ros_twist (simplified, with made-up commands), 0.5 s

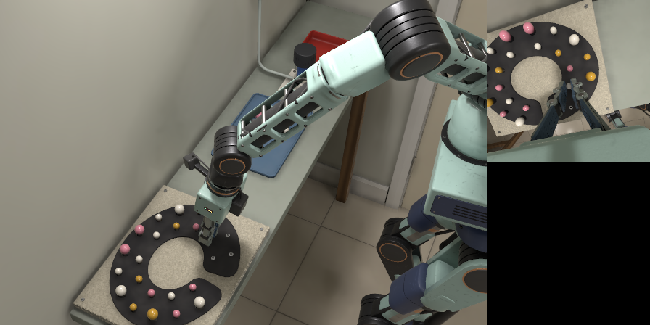R 500 305 48, 21 -2 -98, -11 -99 0, 12. Base. Camera 164 1004 1108, 24 -63 -74, -94 -35 0

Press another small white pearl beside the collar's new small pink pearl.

twist: {linear: {x: 0.000, y: 0.000, z: -0.033}, angular: {x: 0.00, y: 0.00, z: 0.00}}
gripper: {position: 0.000}
cmd_vel: {linear: {x: 0.000, y: 0.000}, angular: {z: 0.000}}
